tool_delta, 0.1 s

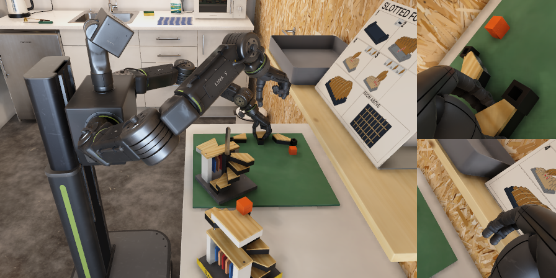R 177 381 824, 12 99 7, 87 -14 48, 60, tips 12 3 104, 19 76 105, 5 75 105, -8 33 55, -18 33 50. L 250 783 1291, 0 100 0, -97 0 23, 30, tips 13 -14 105, 20 -55 105, 5 -59 106, -9 -34 55, -18 -33 50. Base. Camera 1561, 1 53 85, 100 -1 0

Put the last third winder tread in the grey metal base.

R500500500500500500501t500499500i500500500m500500500r500500500l500500500 L500500500500500500482t502478495i499508498m500510497r500500497l501500499
